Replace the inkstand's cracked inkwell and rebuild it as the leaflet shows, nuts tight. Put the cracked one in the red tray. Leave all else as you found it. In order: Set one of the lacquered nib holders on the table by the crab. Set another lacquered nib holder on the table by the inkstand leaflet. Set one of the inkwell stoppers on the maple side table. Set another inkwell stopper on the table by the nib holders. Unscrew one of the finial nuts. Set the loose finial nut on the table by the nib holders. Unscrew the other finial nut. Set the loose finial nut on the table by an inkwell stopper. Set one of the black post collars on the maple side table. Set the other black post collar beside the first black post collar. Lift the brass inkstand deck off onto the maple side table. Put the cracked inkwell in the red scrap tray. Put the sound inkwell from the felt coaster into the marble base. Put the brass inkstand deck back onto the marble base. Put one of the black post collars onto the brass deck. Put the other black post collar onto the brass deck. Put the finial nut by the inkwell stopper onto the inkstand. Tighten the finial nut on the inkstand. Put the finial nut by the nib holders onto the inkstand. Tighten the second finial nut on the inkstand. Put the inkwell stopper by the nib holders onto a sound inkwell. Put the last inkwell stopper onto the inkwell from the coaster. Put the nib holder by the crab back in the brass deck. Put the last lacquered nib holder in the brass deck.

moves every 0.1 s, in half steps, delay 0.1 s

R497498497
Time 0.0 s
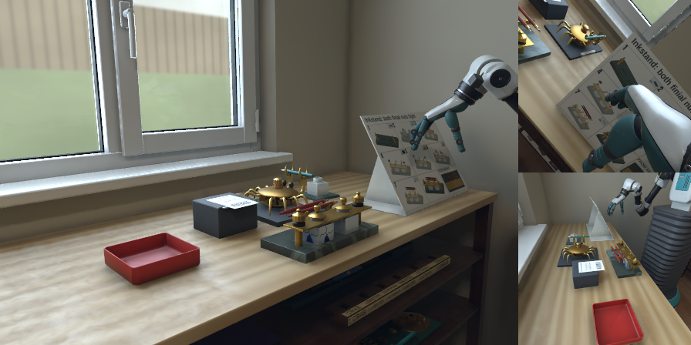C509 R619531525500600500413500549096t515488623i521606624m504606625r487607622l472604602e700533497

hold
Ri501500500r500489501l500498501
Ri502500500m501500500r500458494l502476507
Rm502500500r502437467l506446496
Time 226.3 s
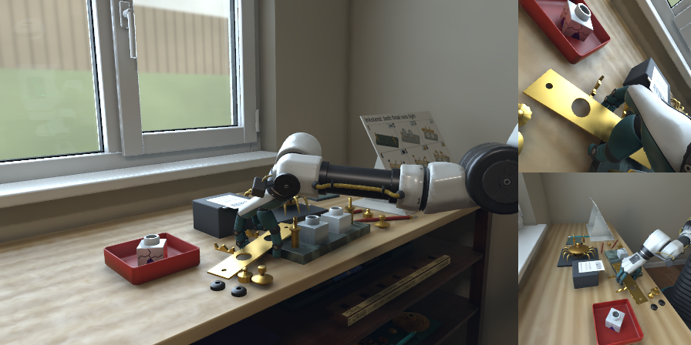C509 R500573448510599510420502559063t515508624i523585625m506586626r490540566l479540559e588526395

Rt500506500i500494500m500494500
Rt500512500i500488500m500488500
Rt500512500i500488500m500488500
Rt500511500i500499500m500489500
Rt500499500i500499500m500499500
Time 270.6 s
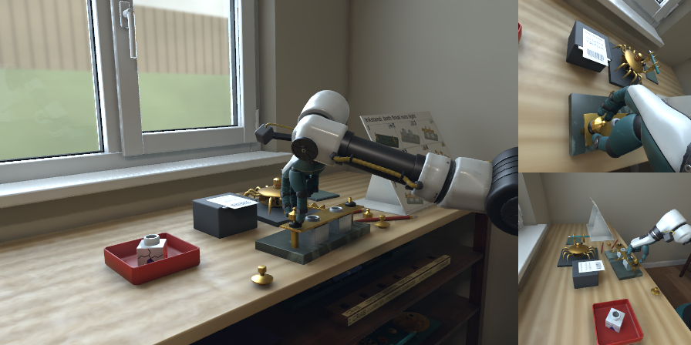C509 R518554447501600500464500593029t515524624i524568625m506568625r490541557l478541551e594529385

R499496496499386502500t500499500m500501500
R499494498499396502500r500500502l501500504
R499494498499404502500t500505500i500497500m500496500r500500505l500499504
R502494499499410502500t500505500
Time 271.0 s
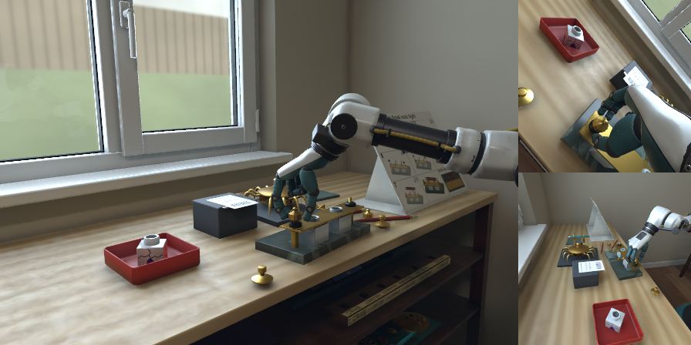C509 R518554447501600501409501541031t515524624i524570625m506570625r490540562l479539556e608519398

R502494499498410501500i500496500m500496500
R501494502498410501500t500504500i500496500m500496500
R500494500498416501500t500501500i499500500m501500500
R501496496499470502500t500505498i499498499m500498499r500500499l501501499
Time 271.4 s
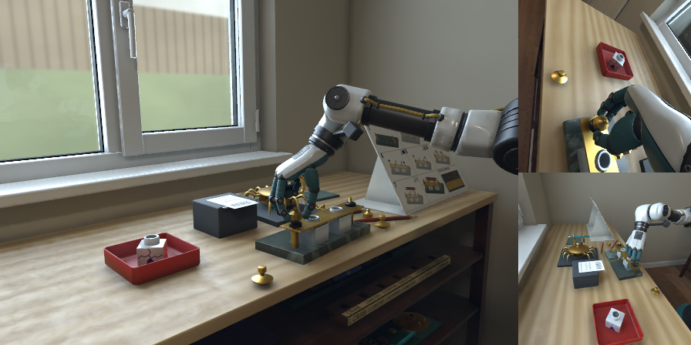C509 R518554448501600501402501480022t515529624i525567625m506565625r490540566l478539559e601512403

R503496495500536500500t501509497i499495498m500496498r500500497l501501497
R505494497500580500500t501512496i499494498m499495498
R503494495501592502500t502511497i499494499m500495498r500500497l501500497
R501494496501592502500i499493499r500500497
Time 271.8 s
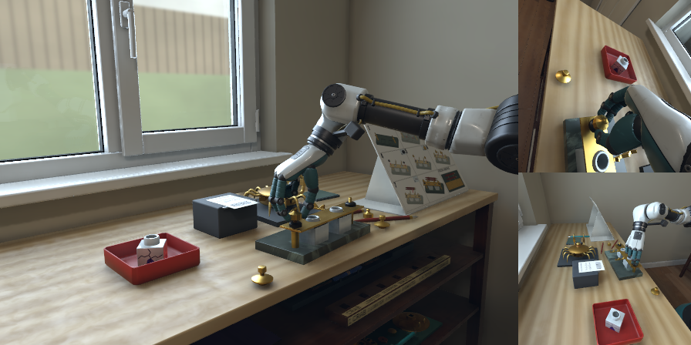C509 R518554448501600500401501488018t514532623i524567625m506564624r490540564l479540557e603512403

R499494496501592502500t503509498r500500497l500500498
R497494497500596500500i499492498r500500497l500500498
R497494497500604500500t503511497m500495498r500500497l500500498
R498494499502612499500
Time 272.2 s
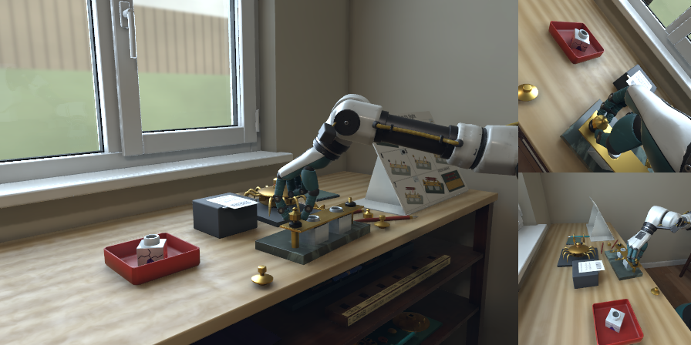C509 R518554447500600499413501549017t514532623i524566625m506563624r490540560l479540554e609520397

R498494499502618499500m500496499r500501498l500501498
R498494499502620499500
R498494501502622499500t504513496m500498500l500501499
R496494501501620498500r500501499l500501499
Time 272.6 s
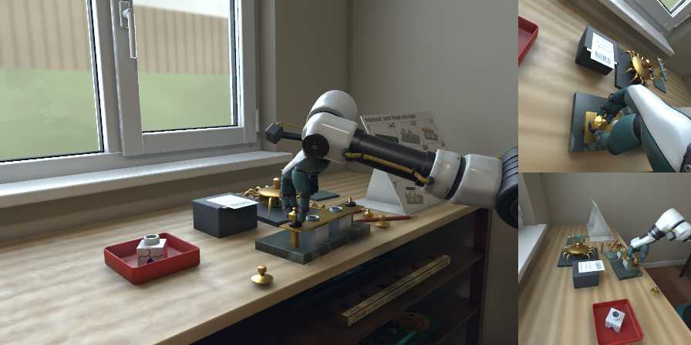C509 R519554447500600498472501596017t514530624i524565625m506561624r490541558l479540552e592529384

R496494501501622498500
R496494501501618498500t503509498i499498500m500499500
R499494502503606497500t501502500i500501500m500500499
R499494502503584497500t502499500i500502500m500502500r500499501l500499501
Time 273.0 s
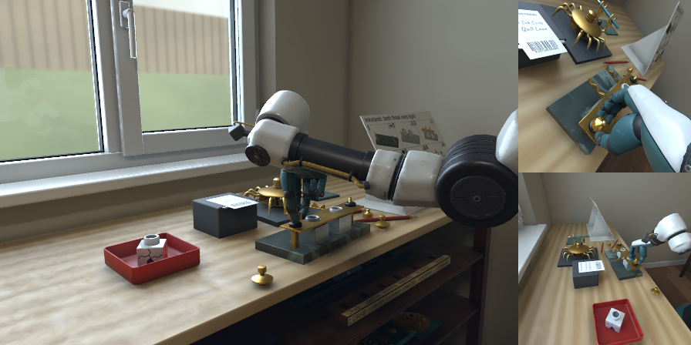C509 R518554447499600498550502586017t512529624i523563624m506560624r490541557l478541551e569522378

R499494502502524499500t503497500i501505500m500504500
R501492502502460501500t503498500i500503500m500504500
R504494499502414501500i500501500
R505494497502394499500
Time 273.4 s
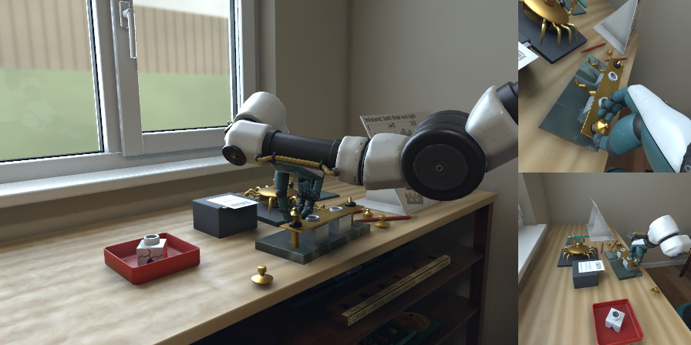C509 R518555448500600499567501574026t513525624i524567625m506564624r491540558l478540552e563517378

R503496495500384500500
R501496498500380500500
R499496498501378502500t499501499
R499496498501380502500t500500499i500501501m500502501r500500502l501500502
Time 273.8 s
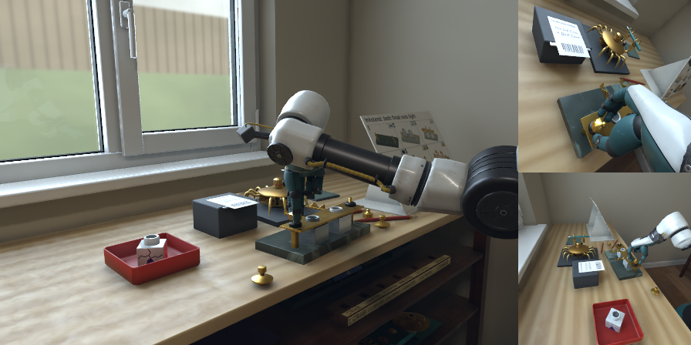C509 R518554447501600499498501600027t514524624i524567624m506565624r491540558l478540552e584529381

R499494498501380502500t501500500m500503501l500500503
R499494498499380502500t501499501i500502501m500503501l500500503
R499494498499388502500r500500502l500500503
R499494498499400502500i500501500m500501501l500500503
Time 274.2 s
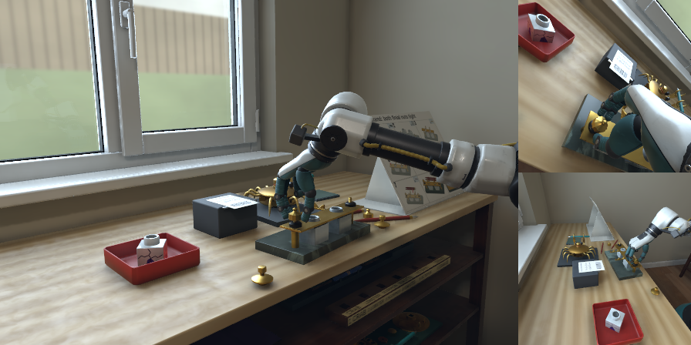C509 R518554447501600500425501566029t514524624i524568626m506568625r491540560l478540555e605524393

R500494500499408502500t501506500i500494500m500496501r499500506l501499504
R500494500499412502500
R501494502498410501500t500506500i500495500m500494500
R502496501498410501500t500502499i500497499m500499499r500500501
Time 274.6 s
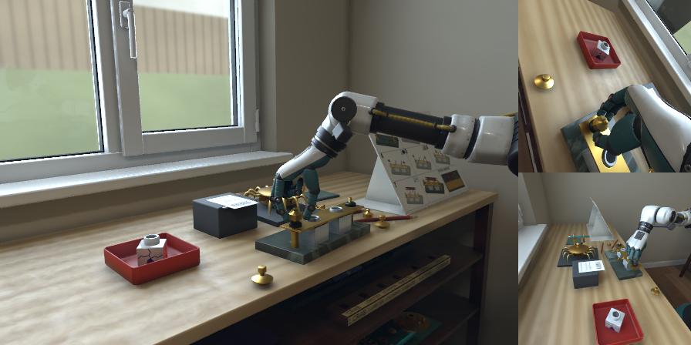C509 R518554447501600501400501506023t515528624i524566626m506566626r490540565l479539559e607514402

R501496498498428501500t501506498i499494498m500497498r500500499l500500499
R501496498498492501500t501511496i498491497m500496497r500500497l500500497
R503494497500554500500t501509498i499492498l501500497
R505494497501586502500t501510497i499492498m500497499r500500497
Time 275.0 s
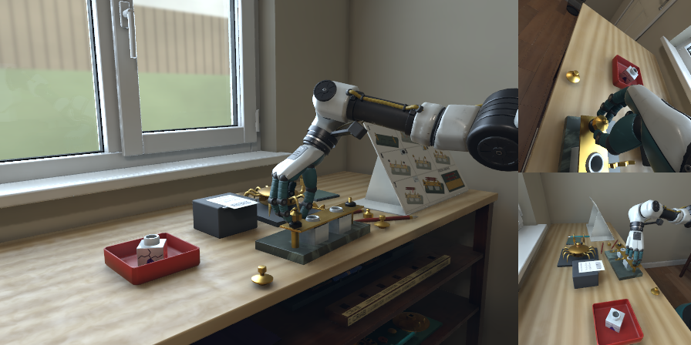C509 R518555448501600500406501465019t515530624i524565626m506563624r490540564l479539558e596510403

R503494497501590502500t501511497i499491497m499496499r500500497l501501498
R499494498500592500500t502511497i498490497l500500498
R499494498500592500500r500500497l500500498
R499494496501598502500m500496499l500500498
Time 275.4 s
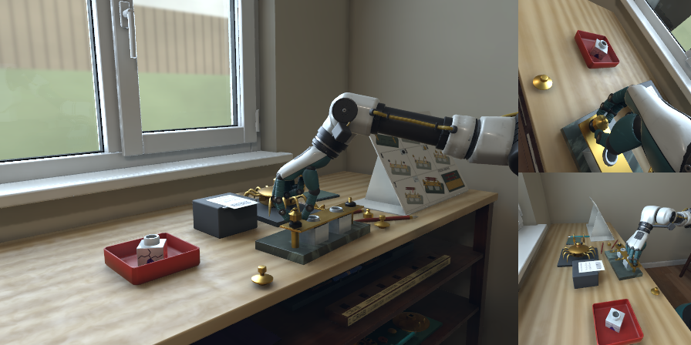C509 R518555447501600499403501524018t514531623i525565626m506563624r490540561l479540555e609516400

R499494498501606502500r500501497l500501498
R498494499502612499500
R498494501501618498500
R498494501501620498500t503513496i498492498m500499500r500501499l500501498
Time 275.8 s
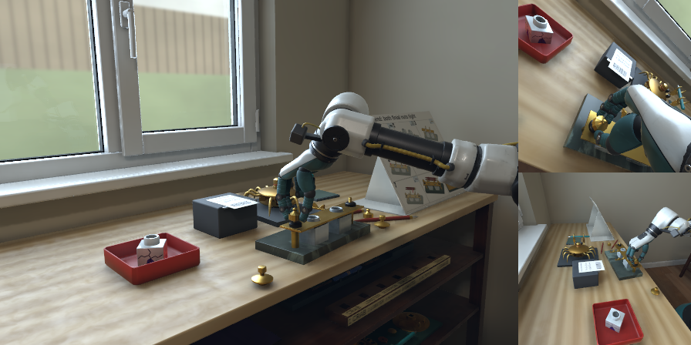C509 R518555447499600499441501581018t514530624i524564625m506561624r490541558l478540553e602526390

R498494501501622498500
R498494501501620498500i499494498r500501499
R498494501501620498500i499495499
R500494500501612498500t502507499i500498500
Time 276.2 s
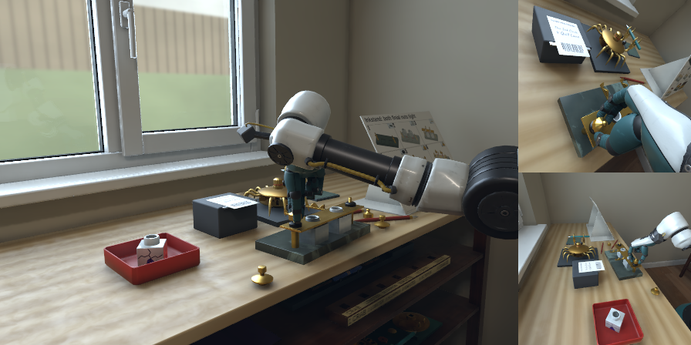C509 R518555447499600499519501598018t513528624i523562625m506561624r490542557l478541551e578527379

R500494500501600498500t501500500i500501500m500500499
R502494499499580498500t502498500i500503500m500502500
R502494499499546498500t502496500i500506500m500504500
Rm500504500
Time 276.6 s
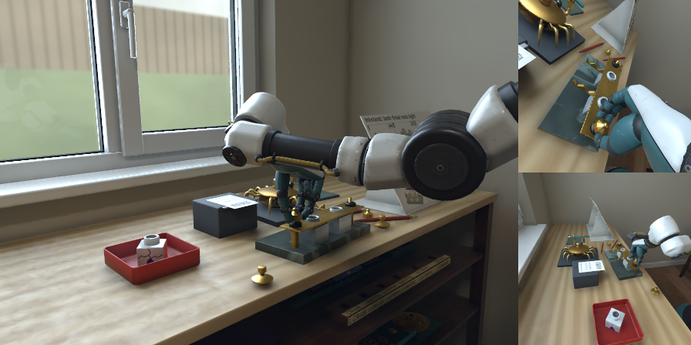C509 R518555447500600500577500564022t512525624i523563625m506563624r490542556l478541551e559513378

R503494495500502500500
Ri500502500m500503500r500499501l500500501
Rt501500500r500499502l500500503
Rm500502501r500499506l500499503
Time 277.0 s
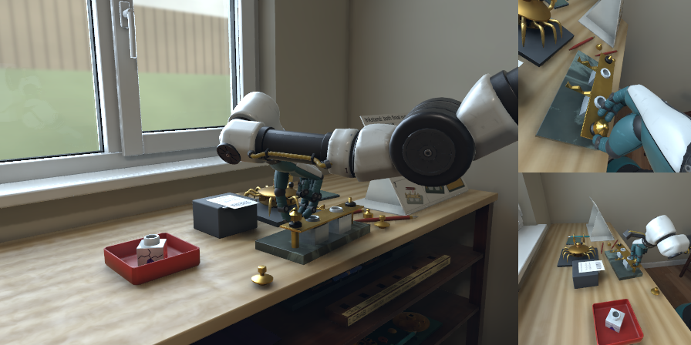C509 R518554448500600500582500558029t513523624i524568625m506567624r490541557l478541551e557511378

Rt501501500i500501500m500502501l501498505
R501496498500486500500l501499503
R499496498500454500500r500500502l500500503
R501498498500424500500r500500502l500500502
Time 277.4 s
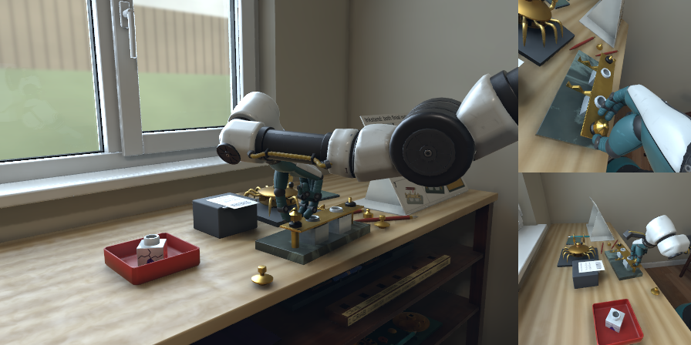C509 R518554447500600500580500560031t514524624i524570625m506569625r490540562l478540556e558512378

R501498498501400502500r500500502
R503496497501388502500r500500502l500500501
R501496498500382500500r500500502l500500501
R501496498500380500500
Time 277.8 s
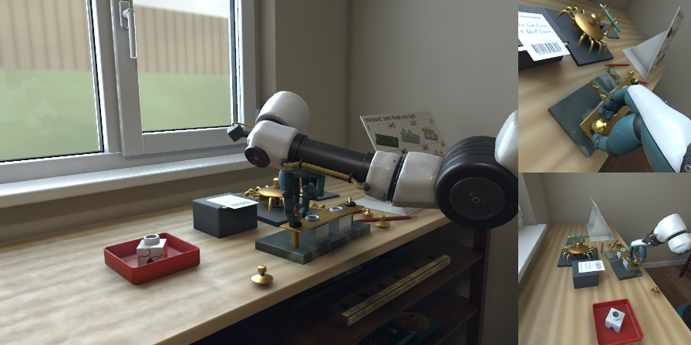C509 R518554447500600499530501595031t515524624i524570625m506570625r490540565l478540558e575526378

R499496498501380502500
R501496498501380502500l501499501
R501496498499380502500
R501496498499384502500
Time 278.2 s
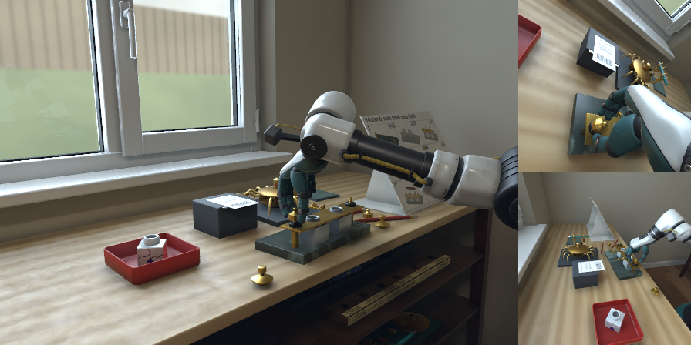C509 R518555447501600500451500587031t515524624i524570625m506570625r490540566l478539559e597528387

R499494498499394502500
R499494498499402502500t500503500i500497500m501497500
R500494500499408502500t500505500i500495500m501495500
R501496502498412501500i500495500m500495500
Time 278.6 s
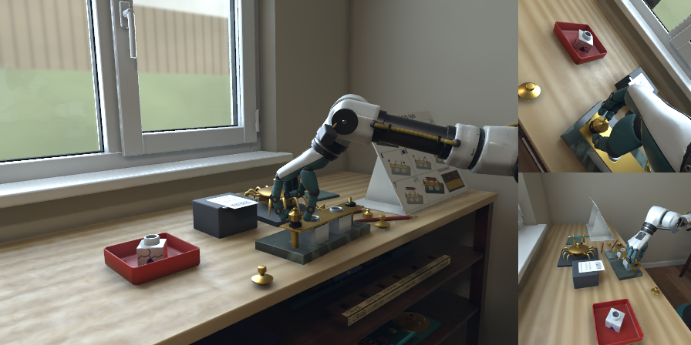C509 R518555447501600500405501530029t515525624i524569625m506569625r490540566l479539560e608517399

R502496501498410501500t500504500i500495500m500496500
R500496500498410501500t501501500i500499500m500499500
R501494498499450502500t501506499i499496499m500498499r500500498l500501498
R501494496500518500500t501511497i499493498m500495498r500500497l500500497
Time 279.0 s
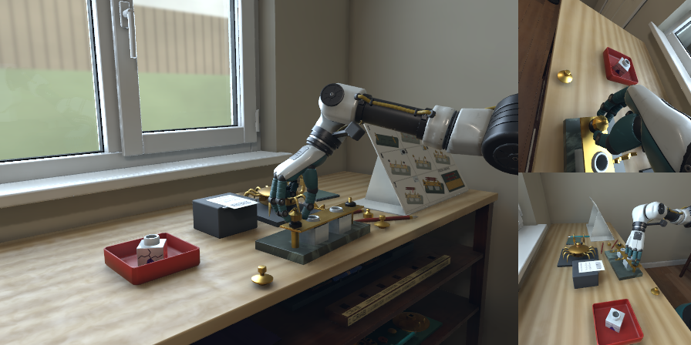C509 R518555448501600500405501470021t515529624i524566626m506564625r490540566l479539560e597511403

R505496497500572500500t501513496i499494498m499495498l501500497
R505494495500590500500t501514496i499492498m499494498r500500497l501500497
R501494496501590502500r500500497
R499494496500592500500t503511497i499490498r500500497l500500498
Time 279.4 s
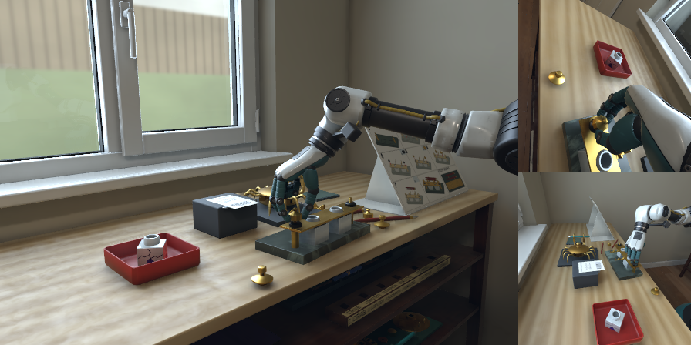C509 R518555447501600499400501499017t513532624i524566626m506562625r490540563l479539556e605513402

R499494496500594500500t504512497r500500497l500500498
R497494497502602499500l500501498
R498494499502610499500i498492497r500501497l500501498
R498494499502616499500t505512497i498493498m501497499l500501498
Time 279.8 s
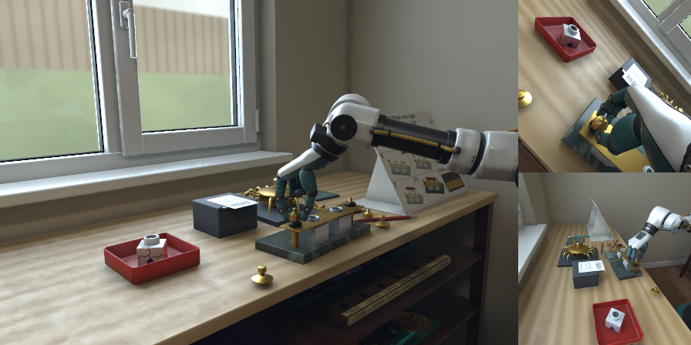C509 R518555447500600499420501559017t513531624i524564626m505561624r491540559l479540553e607522395

R498494499502618499500t505510497i499495498m501499499
R498494499502620499500r499501499l500501499
R496496499501622498500t504510497i499496499m499500500
R496494499501620498500t505515496i499495499m500499500r499501499
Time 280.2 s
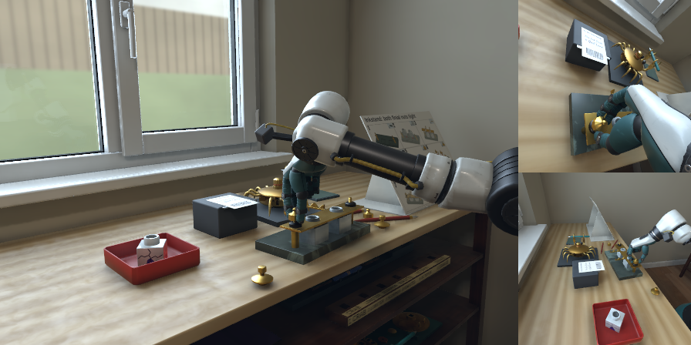C509 R518555447499600499486501599018t513529624i524563625m506560624r490541557l479541551e588529382

R496494499501618498500t504512497i499497499
R498494501501608498500t502504500i500499500
R498494501501596498500t501499500i500502500m500501500r500499500
R498494501502544499500t502497500i501504500m500503500
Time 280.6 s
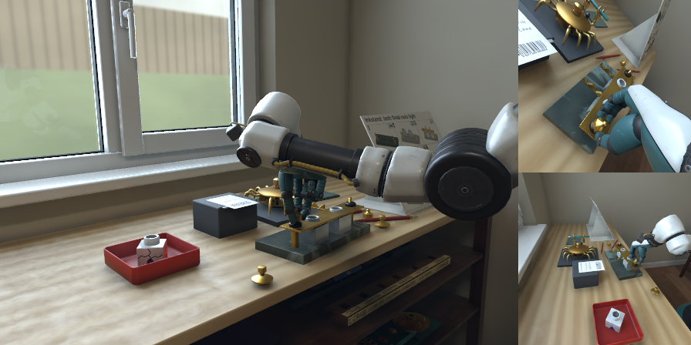C509 R518555447500600499561501579018t511528624i523563625m506561624r490542556l478541551e565520377

R500494500502476499500t503496500i501506500m500505500
R503494497500424500500i500504500m500503499
R503494497500398500500m500503500r500500501l500500501
R501494496500384500500i500501500m500503500r500500503
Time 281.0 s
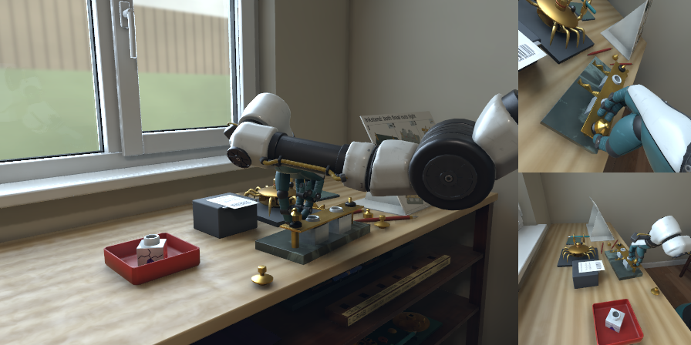C509 R518555448500600499559501581028t513524624i524568625m506566624r490541556l478541551e566520377

R501496498502380499500t501500500m500502501l501497503
R501494498501382502500i500501500m500502501r500501505l501497504
R499496498501380502500t501501500r500499505l500499503
R499494498499380502500r500499504l500500502
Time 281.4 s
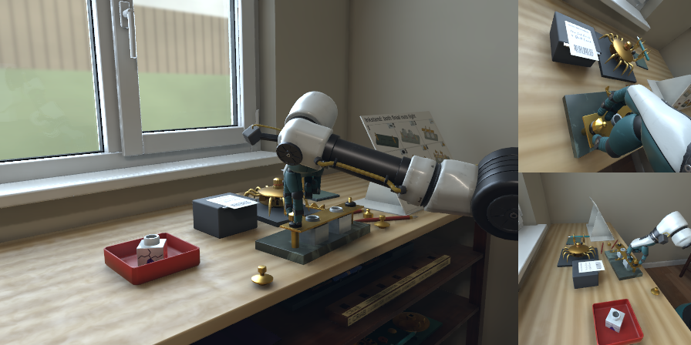C509 R518555447501600500483500599031t514523624i524569625m506569625r490541560l479539554e588529382

R499496498499380502500m500501500r500499503l500501503
R499494498499386502500r500500502l501500504
R499494498499396502500r500500502l501500502
R500494500499406502500t500506500i500496500m500495500l500500501
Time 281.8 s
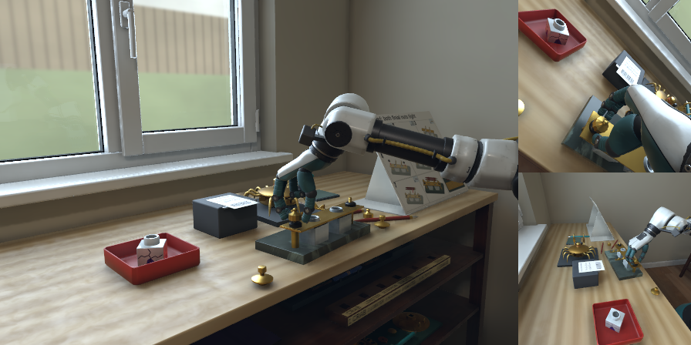C509 R518555447501600500417501555031t515524624i524569625m506570625r490540565l478539558e607522395

R500494500499410502500
R500494500499410502500t500505500i500496500m500495500
R500494500498410501500t500503500i500496500m500496500
R502494499498416501500t501505498i500498499m500499499r500500499l501500500
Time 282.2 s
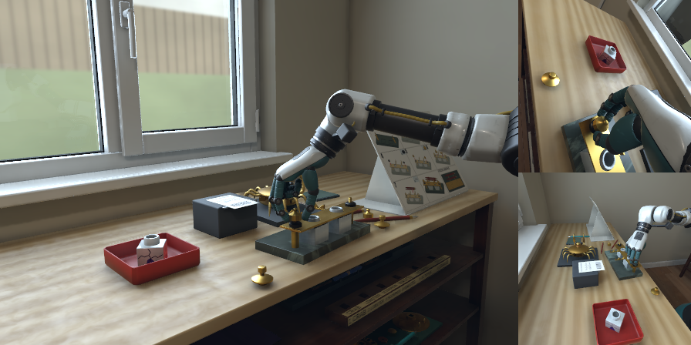C509 R518555447501600500400501495022t515529625i524566625m506565625r490540566l478539559e605513402

R501496498498470501500t501509497i499495498m500497498r500500497l501500498
R501496498500538500500t501513496i499494498m500496498
R503494495500582500500t501511497i499495499r500500497l501500497
R503494495501592502500t502511497i499494499r500500497
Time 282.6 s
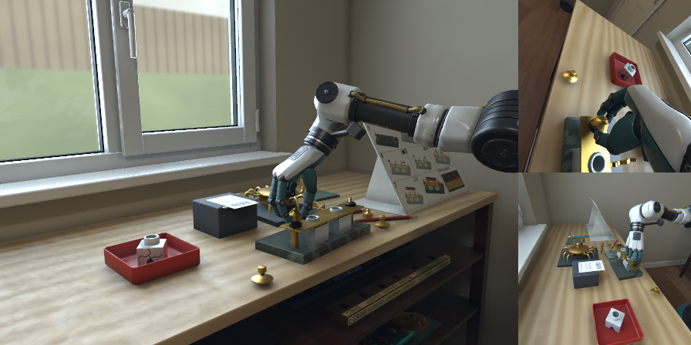C509 R518555448501600499404501473018t515531624i524566625m506563624r490540564l479539558e598511403

R499494496501590502500t502511497m500496498r500500497l501501498
R499494496500590500500r500500497l500500498
R497494497502596499500t503512497i499492498m500495498r500500497l500500498
R498494499502604499500l500500498
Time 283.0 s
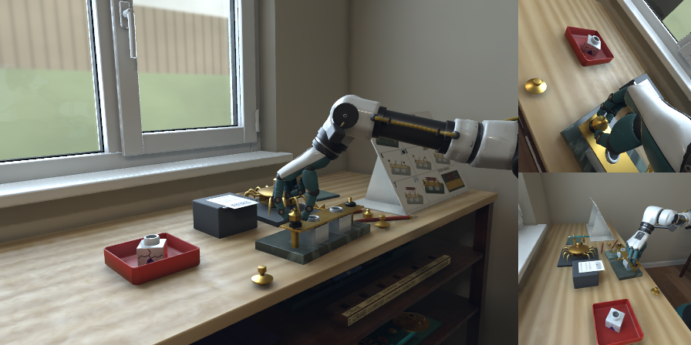C509 R518555447500600499406501534018t514531624i524565625m506563624r490540561l479540555e609517399

R498494499502612499500
R498496499502618499500t503514496i498494498r500501498l500501498
R498496499502618499500
R498494499501620498500
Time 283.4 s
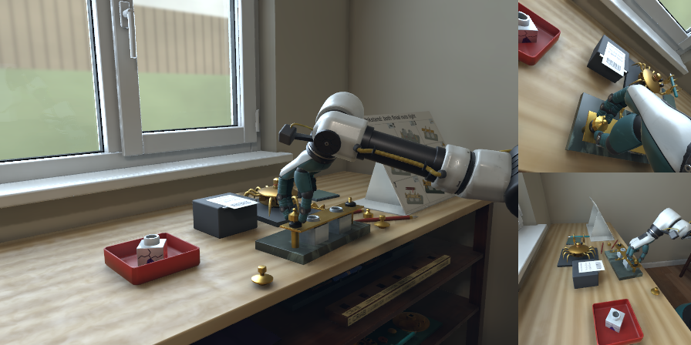C509 R518555447500600499453501588018t514530624i524564625m506561624r490540558l479540552e598528387

R496494501501622498500t504515496m500498500r500501499l500501499
R496494501501622498500
R498494501501616498500t503509498i500497500m500499500
R499494502501606498500t502502499i500501500m500499499r500499500l500499500
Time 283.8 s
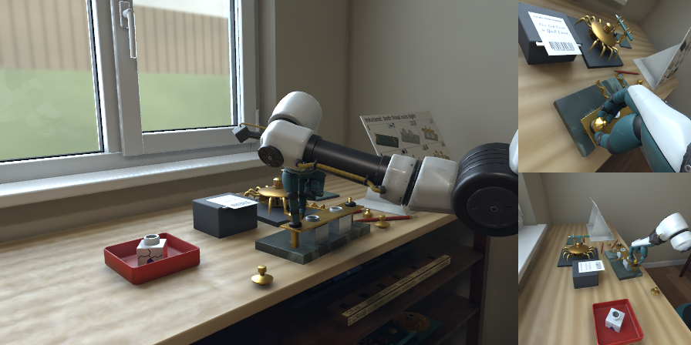C509 R518555447499600499533501594018t512529624i523563624m506561624r490541557l478541551e574526378

R501494502501584498500t501499500i500503500m500501499r500499501l500499501
R501494498499524498500t501497500i500505500m500503499
R501494498499460498500t502498500m500503500
R503494497500412500500
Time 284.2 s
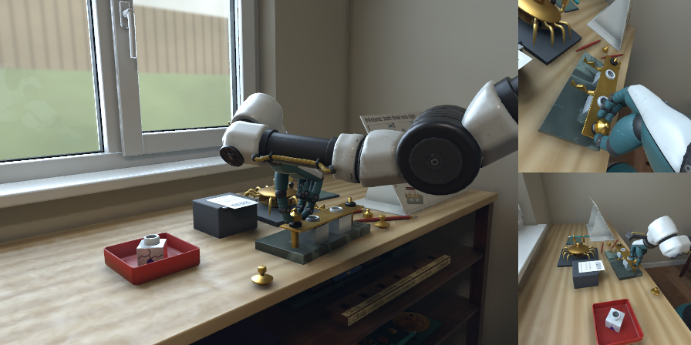C509 R517555448499600500576501565024t512526624i523566625m506564624r491540557l478540552e560514378

R503494497500394500500
R503496495500382500500
R501496498500380500500
R499496498501380502500t500499500m500501500
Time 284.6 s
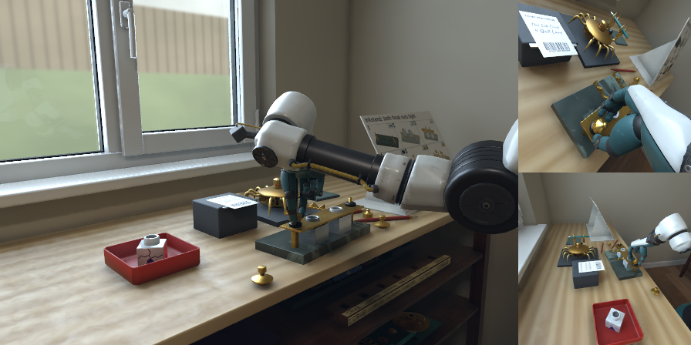C509 R518555447500600499518501598028t514524624i523568625m506566624r491540557l478540552e578527379

R499496498501380502500i500501500m500502500r500500503l500500502
R501496496501380502500t501500500m500503501r500500504
R501494498499382502500r500499503l501499505
R499494498499388502500i500501501m500502501r499501504l500500503
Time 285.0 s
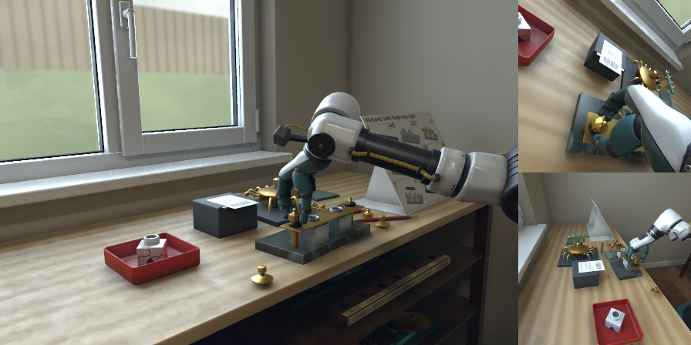C509 R518555447501600500441500581029t514523624i523568625m506568624r491540560l478540553e600527389

R500494500499398502500l500500503
R499496498499408502500t501505500i500496500m500495500r500501504l501499503
R500494500499410502500i500494500m500495500r500500503l501499503
R500494500498410501500t500505500i500494500m500495500
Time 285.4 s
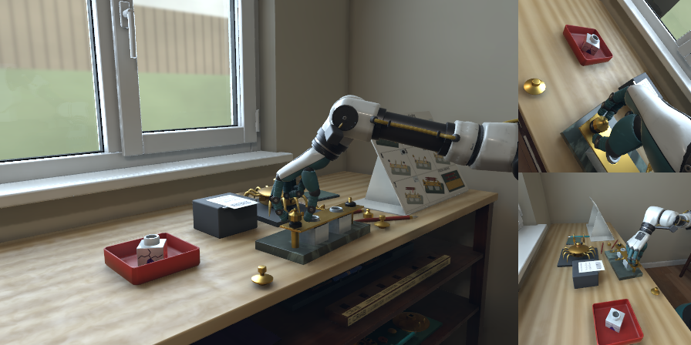C509 R518555447501600500402501521028t515525624i523568626m506568625r490541564l478540558e608516400

R501494502498410501500t500500499i500499500m499500500
R499494498498418501500t500504499i500497499m500498499r500500499l500500499
R501494496499448502500t501509498i499494498m500496498r500500497l500500497
Rt501512497i499493498m500495498l501500497
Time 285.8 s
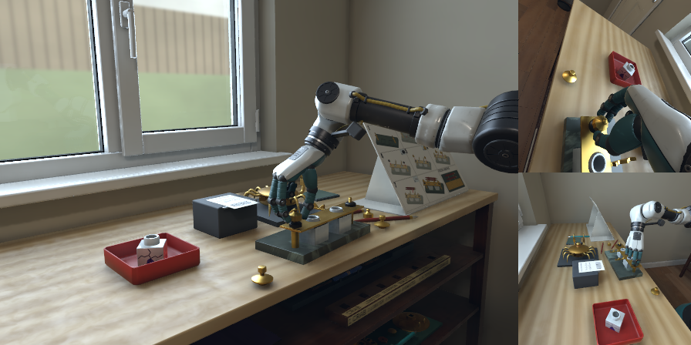C509 R518555448500600500407500462021t515529624i524566626m506564625r490540566l479539560e594510403

R505496497500496500500t501508498i499496498m500498499r500500497
R503496497t501509498i499494498m500497499r500500497l501501498
Rm500496499l501500498
Rr500500497l500500498
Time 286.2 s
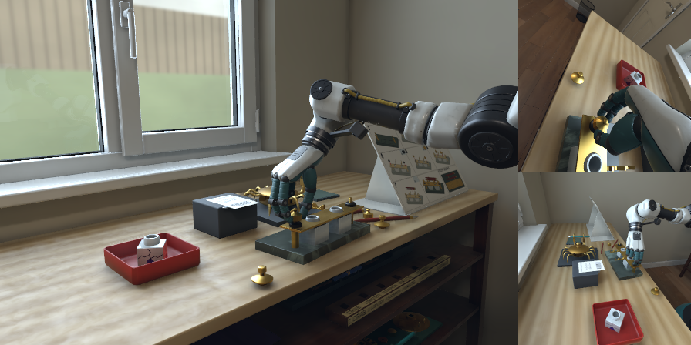C509 R518555447500600499411500454019t515531624i524566625m506563624r490540562l479539556e591509403

R501496498502526499500t501508498l500500498
R504496499502562499500r500501497l500500498
R503496497500584500500m500497499l500501498
R503496497501590502500t501510498m500496499r500501498l500501498
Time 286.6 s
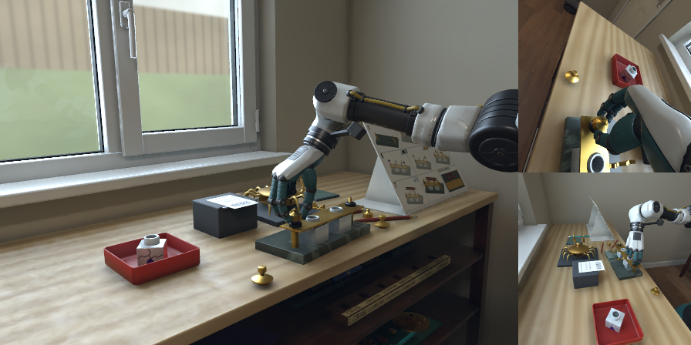C509 R518555448501600500404501471019t515530624i524565625m506563625r490540559l479540553e598511403

R501496496501592502500t502511497i499492498m500495498
R499496496500592500500t502512496m500495498r500501499l500501499
R499496496500594500500
R499496496500602500500t504512496r499501499
